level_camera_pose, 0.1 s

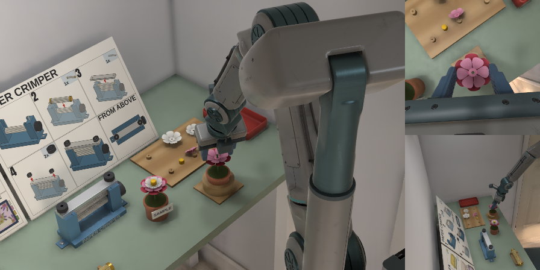R -9 1042 1233, -10 92 38, 96 -1 28, 53. Camera 1158, -3 62 78, 100 4 0
R498760558490592538596499528053

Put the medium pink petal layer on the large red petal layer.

R498760558490592538596499528067
